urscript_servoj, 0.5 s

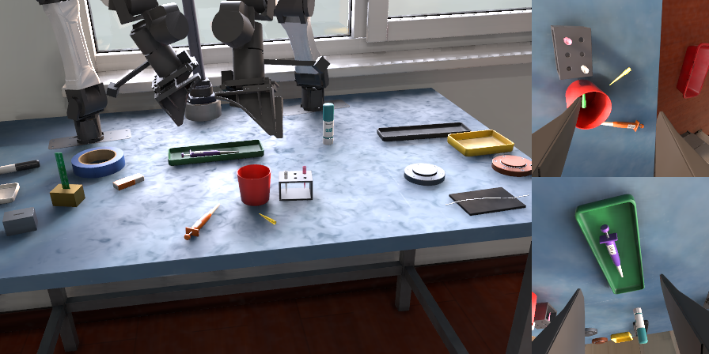R joints 38 -7 115 52 70 -41, 268 -99 107, 4 46 -89, -99 13 2, 75. L joints 36 38 55 62 100 -82, 525 45 143, 43 -11 -89, 80 -42 44, 75. Camera 1361 -213 492, -86 24 -45, 29 96 -4
servoj([0.6635, -0.1298, 2.0158, 0.9157, 1.2264, -0.7111]) # right
rq_move(0) # right
servoj([0.6351, 0.6693, 0.9586, 1.0761, 1.7367, -1.4302]) # left
rq_move(2) # left

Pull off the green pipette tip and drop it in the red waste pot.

halt
